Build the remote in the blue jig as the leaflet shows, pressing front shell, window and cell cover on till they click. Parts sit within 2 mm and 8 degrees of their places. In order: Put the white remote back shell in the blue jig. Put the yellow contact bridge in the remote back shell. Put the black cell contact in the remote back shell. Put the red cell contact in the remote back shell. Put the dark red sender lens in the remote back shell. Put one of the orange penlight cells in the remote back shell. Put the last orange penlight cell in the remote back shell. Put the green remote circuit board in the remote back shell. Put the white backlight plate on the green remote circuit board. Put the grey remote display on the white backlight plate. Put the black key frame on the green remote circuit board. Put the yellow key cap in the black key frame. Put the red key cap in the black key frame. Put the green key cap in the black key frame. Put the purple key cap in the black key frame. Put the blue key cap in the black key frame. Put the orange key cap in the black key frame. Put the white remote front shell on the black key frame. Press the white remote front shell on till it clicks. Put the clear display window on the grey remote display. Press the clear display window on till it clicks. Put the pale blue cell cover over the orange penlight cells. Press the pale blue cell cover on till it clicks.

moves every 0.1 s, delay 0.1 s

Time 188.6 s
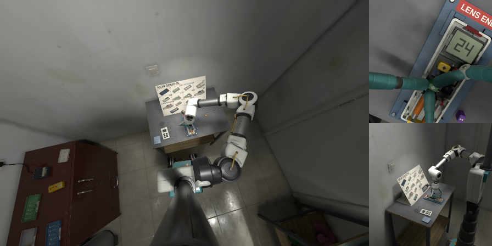C569 R508766346496600501598504520008t500491666i510504667m490504667e590652340

R499497499t500496501i501502500m500502500
R499495499t500495501m499502500
R500492499i501502500m498502500
R500489499
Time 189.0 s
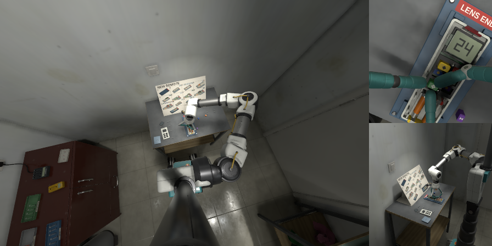C569 R508765346496600501598504520013t500487667i511506667m489506667e590652340

R501488498m499500500
R502488497
R504489497
R505490497
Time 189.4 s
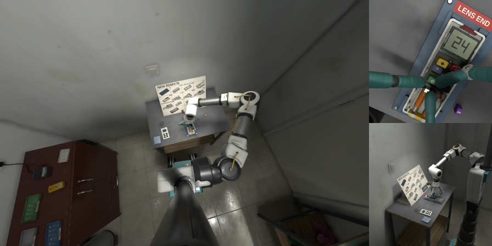C569 R509762345496600501598504520015t500486667i512507667m488507667e592650339

R505493497
hold
hold
hold
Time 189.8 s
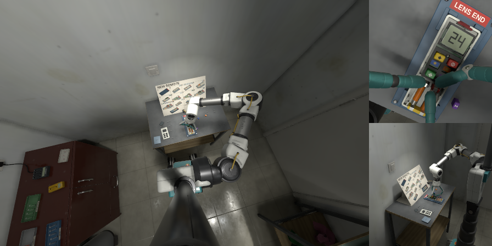C569 R511760345496600501598504520015t500486667i512507667m488507667e593649338

hold
R502497498500507500500t500499500i501500500m499501500
R505496497499516500500
R512493496499531499500e512496493
R518492494498544499500e519495489
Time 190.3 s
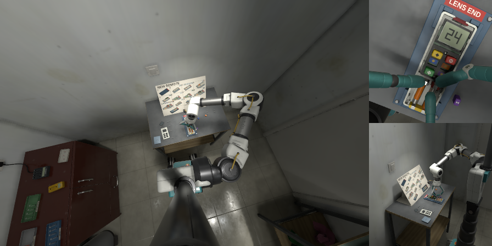C569 R512760344496600501599504510017t500485667i512507667m487508668e594649337

R523490493498554498500e524495486
R525489492498560498500e525498484
R525489492499560498500e524496484
R523490492499557498500
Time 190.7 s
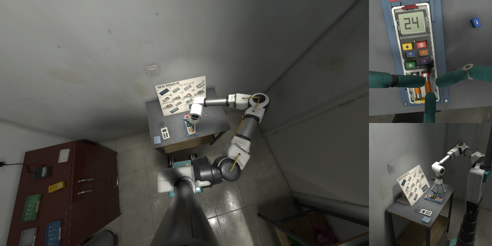C569 R519757343498600500589502454017t500485667i513507667m487508668e600647334

R520491493499550498500
R516492494499541498500
R512494496500530499500
R507496497500521499500
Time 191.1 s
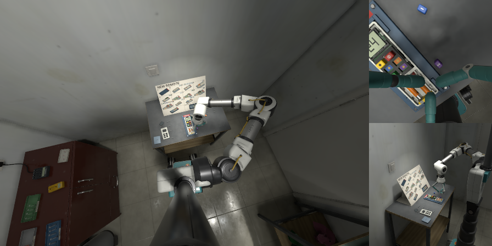C569 R526754341499600500552500415017t500485667i513507667m487508668e606646329

R504497498
hold
hold
hold
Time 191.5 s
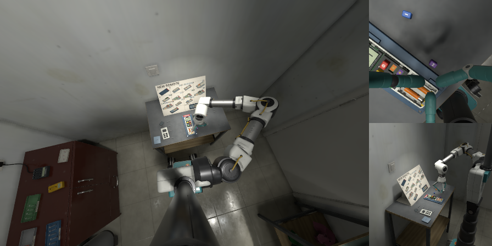C569 R527753340500600500540500408017t500485667i513507667m487508668e608646328

hold
R500509500499504502500
R502519502499508505500
R504532504498514507500
R505539505497516509500e516523487
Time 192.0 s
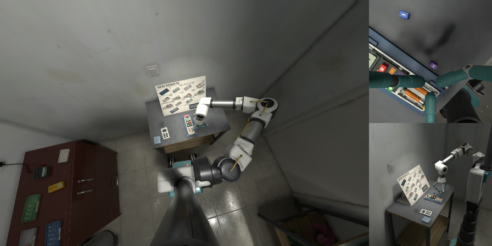C569 R528757341497600499535500406017t500485667i513507667m487508668e609648327

R504537504497514508500
R502530502498510506500
R501520501499506503500
R500513499
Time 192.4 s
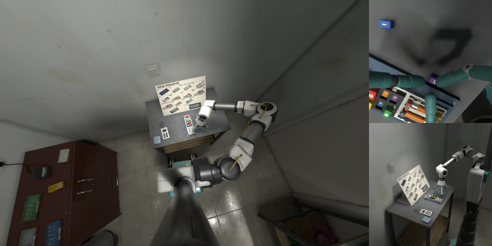C569 R528768342489599497521499402017t500485667i513507667m487508668e612655324

R499507499
hold
hold
hold
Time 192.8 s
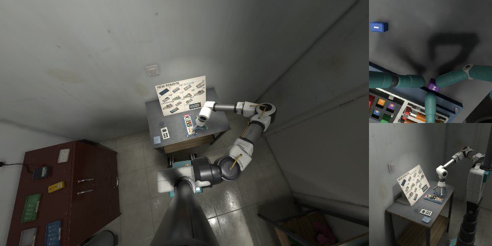C569 R528771342488599497520499402017t500485667i513507667m487508668e612657324

hold
Rt500505500i496498500m504497500
R499499498
Rt500504500i496498500m504498500
Rt500501499i498499499m503499498
hold
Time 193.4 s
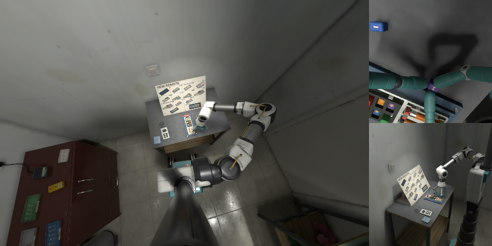C569 R528771342488599497520499402009t500490667i510505668m489505668e612657324

hold
Ri497499498
hold
hold
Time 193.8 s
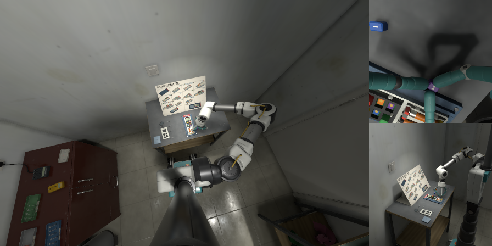C569 R528771342488599497520499402009t500490666i510505668m490505667e612657324

hold
R499492499
R499485499
R499478499
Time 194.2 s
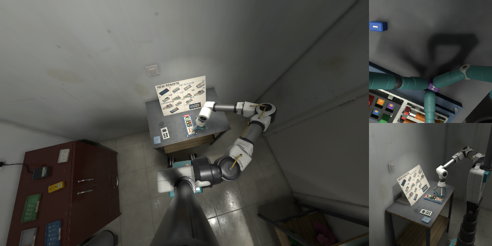C569 R528771342488599497520499402009t500490666i510505667m490505667e612657324

R499474499500502500500
R496471500500511499500
R493472501500523498500e499488500
R488479502500537497500e494488506
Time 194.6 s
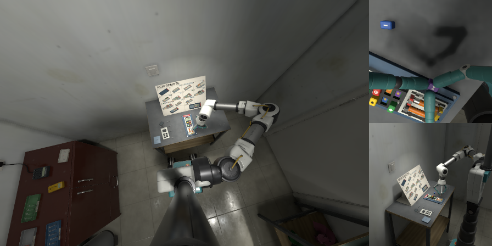C569 R528762342488599498514499401009t500490666i510505667m490505667e614653323

R484487504500547497500e488493511
R483494505500554497500e483499514
R482498505500557498500e482500515
R482499505501558499500
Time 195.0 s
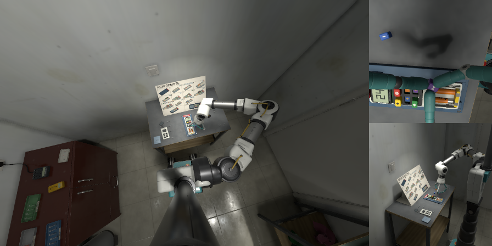C569 R524758344491600502471499404009t500490666i510505667m490505667e610651326

R482499505502558500500
R483499505502554501500
R484499504502550501500
R487501503503542501500e487506509
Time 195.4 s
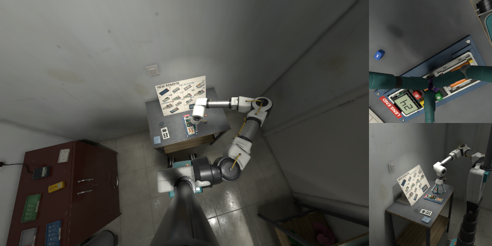C569 R519759346495600508417501445009t500490666i510505667m490505667e603653332

R489503502503534501500e488504508
R493506501502522501500
R496508500501512501500
R498507500
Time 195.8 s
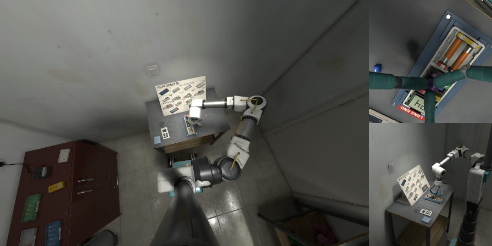C569 R516760348498599512403501476009t500490666i510505667m490505667e599654334

R499504499500502500500
hold
hold
hold
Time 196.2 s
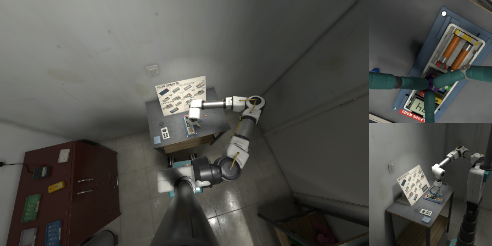C569 R516762348498599512402500480009t500490666i510505667m490505667e599655335

R500501500493500500500
R499502501486500500500
R499503502486499500500
R499504501
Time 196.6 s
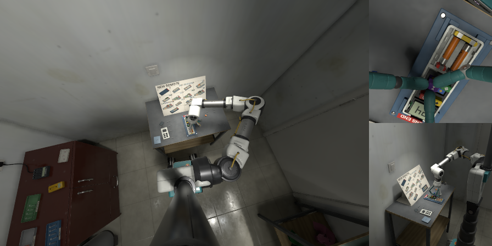C569 R516763348498600501402498480009t500490666i510505667m490505667e598656335

R499504500
R499505498
R499505499
R499505499
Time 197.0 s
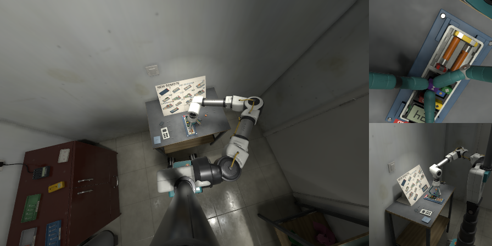C569 R516764348498600498402498480009t500490666i510505667m490505667e598657335

R499504499
R499504499
hold
R499501499
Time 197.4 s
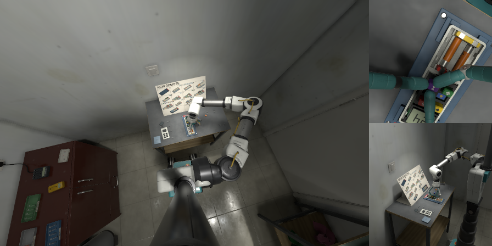C569 R516766348498600498402498480009t500490666i510505667m490505667e598658335

hold
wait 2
R499498499t500499500i499500499m501500499
R499496499t500497501i501502500m499502500
R499494499t500495501i502503500m498502500
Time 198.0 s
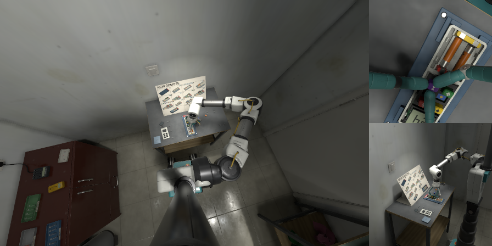C569 R516766347498600498402498480010t500490666i510505667m489505667e598659335

R499492499i503502501m498502501
R499490499i502501500
R498488499
R497487498
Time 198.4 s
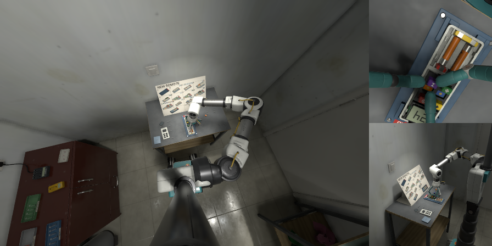C569 R516763348498600498402498479017t500485667i513507667m488507668e598657335

R494488497
R493490497e497494502
R493493498
hold
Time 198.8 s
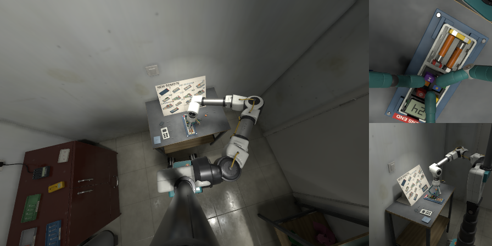C569 R514760347498600498402498480017t500485667i513507667m488507668e597655336

hold
hold
hold
R501498500500495500500t500498500i501501500m498501500
R503498502500487500500
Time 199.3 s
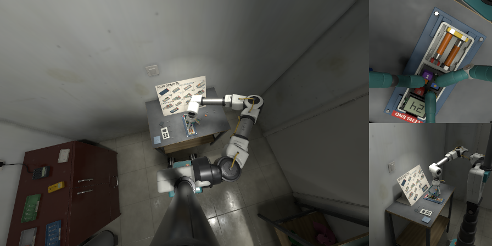C569 R514760347498600498402498479017t500485667i513507667m488507668e597655336

R507496506501474500500
R511495509501461500500
R513494512502451500500e512493493
R515493514502445500500e513493492
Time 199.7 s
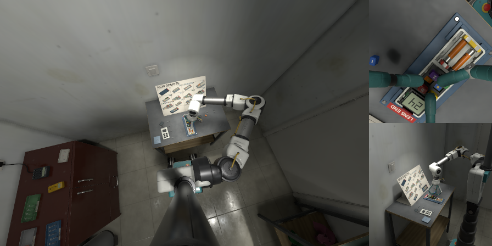C569 R516759349498600498413498451020t500483667i514508667m486508668e598655335

R516493515502442500500e512494492
R516493515501441500500e512495492
R516493514501440500500e512495492
R516493515501440500500e512494492
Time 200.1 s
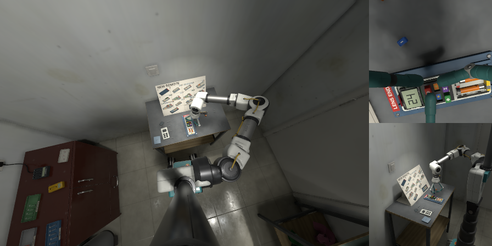C569 R521757354499600499458499409020t500483667i514508667m486508668e602653333

R516493515501440500500
R516493515501441500500
R516493513501444499500
R514493512501449500500
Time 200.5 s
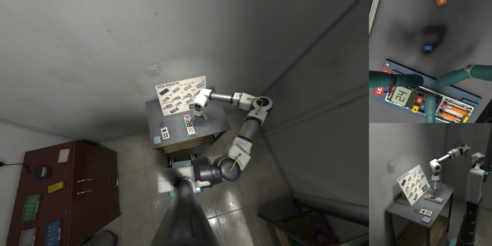C569 R527755359499600499522499402020t500483667i514508667m486508668e605651331

R512494510501457500500
R509495508501465500500e506498495
R507496506501474499500e504496497
R504497504501482499500
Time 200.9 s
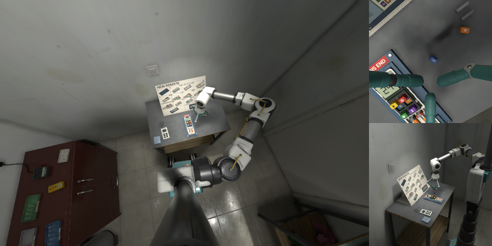C569 R531754363499600500564500423020t500483667i514508667m486508668e607650329

hold
R500498500500495500500
hold
hold
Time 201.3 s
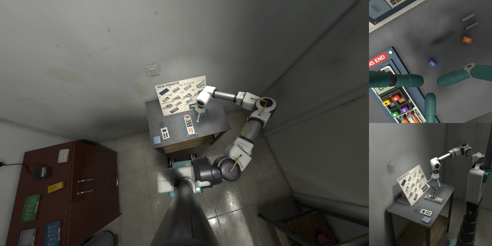C569 R532752363500600500573500431020t500483667i514508667m486508668e607649328

hold
hold
R499509500500504500500
R500519503500507500500
R500532505500511500500
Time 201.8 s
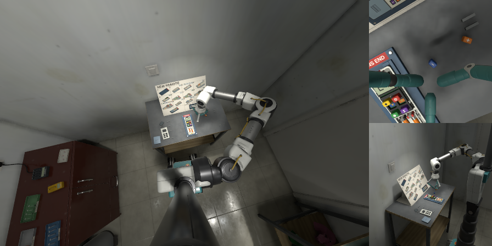C569 R532755364500600500571500429020t500483667i514508667m486508668e607650329

R501539507500514500500
R501537506500512500500
R500530503501509500500
R500520501
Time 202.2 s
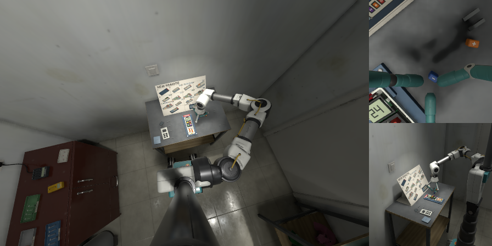C569 R532766366500600499561500421020t500483667i514508667m486508668e604656330

R499513500
R499506499500501500500
hold
R499500499
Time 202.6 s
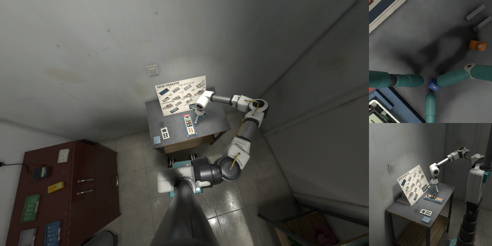C569 R532770366500600500559500420020t500483667i514508667m486508668e604657331

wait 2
R500499498t500505500i496497500m505497500
hold
Rt500505500i496498500m505497500
Rt500501499m502499499
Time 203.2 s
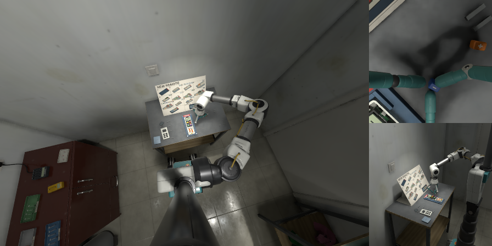C569 R532770366500600500559500420012t500487667i511506667m489506668e604658331

Rt500502499i497499499m503499498
Rt500501499i497499498
hold
hold
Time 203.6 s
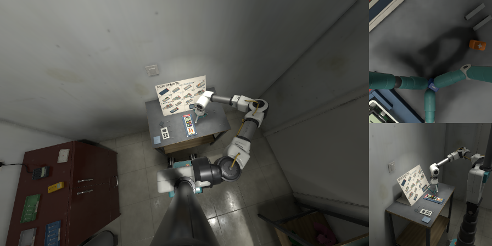C569 R532770366500600500559500420009t500490666i511506668m490505667e604658331

hold
R499492499
R499484499
R499474499e506487496
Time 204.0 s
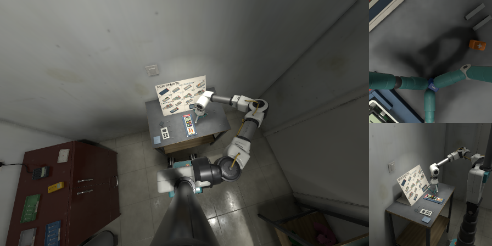C569 R532770366500600500559500420009t500490666i511505667m490505667e604657331

R497469497500496500500e506484496
R486470490500482500500
R474475481500466499500
R462483473500451499500
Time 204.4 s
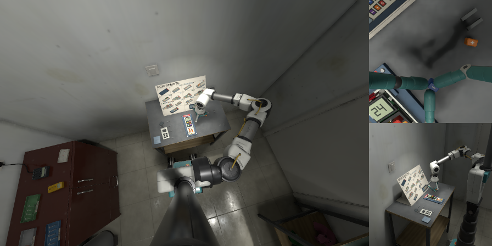C569 R531762366499600500564500423009t500490666i511505667m490505667e605653330

R456490470500443500500e475496516
R455495469500440500500e473496517
R457498470500442500500
R463500472500449500500
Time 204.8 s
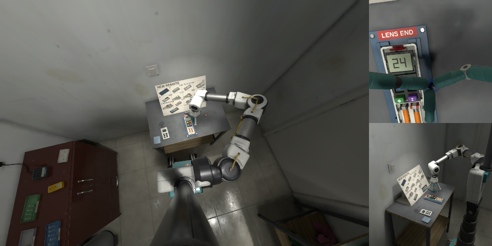C569 R519758357500600500595500470009t500490666i511505667m490505667e598651335

R469502477500459500500
R479506484500472500500
R488509491
R495507496500493500500
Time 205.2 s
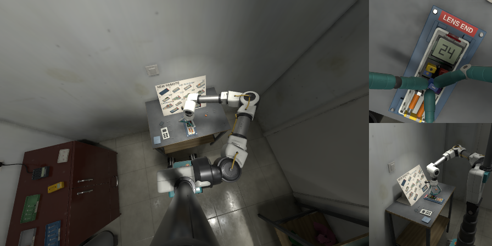C569 R509758350500600500598500519009t500490666i511505667m490505667e590651340

R498504498
hold
hold
hold
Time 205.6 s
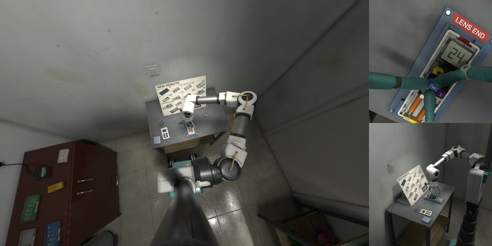C569 R508760349500600500597500525009t500490666i511505667m490505667e588652340

R499501499
R499503499500499500500
R499505499
R499506499
R500506499
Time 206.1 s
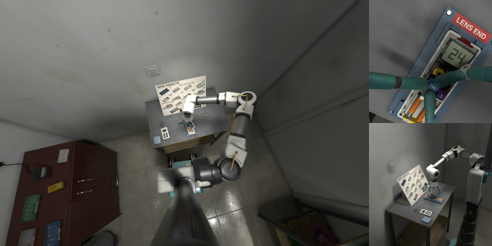C569 R508761349500600500597500526009t500490666i511505667m490505667e588653340

R500506499
R499505499
R499504499
hold
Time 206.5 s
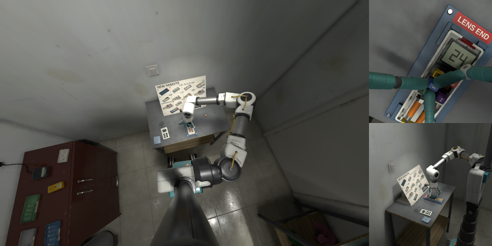C569 R508764349500600500597500526009t500490666i511505667m490505667e588654340

hold
hold
hold
hold
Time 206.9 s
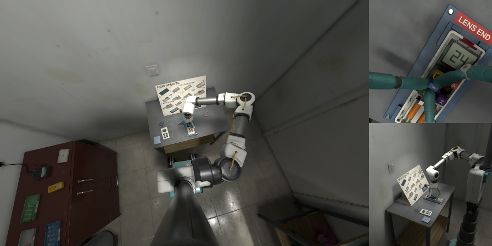C569 R508764349500600500597500526009t500490666i511505667m490504667e588655340

hold
hold
hold
R499498499t500498500i499500499m501501499
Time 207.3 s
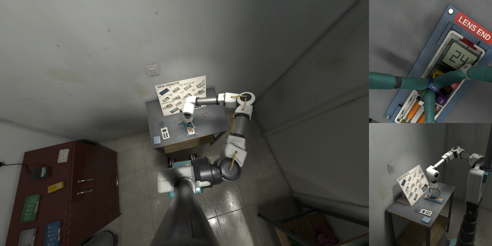C569 R508764349500600500597500526009t500490666i511505667m490504667e588655340

R499497499t500496501i501502500m498502500
R499495499t500496501i502502500m497503500
R499492499t500497501
R500490499
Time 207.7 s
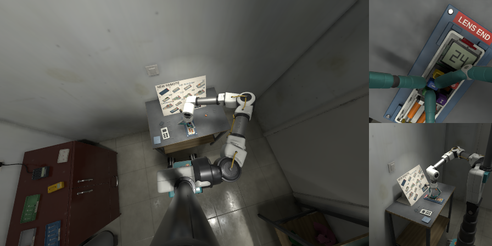C569 R508764349500600500597500526014t500486667i512507667m488506667e588654340

R501489499
R502489499
R504490500
R506491501
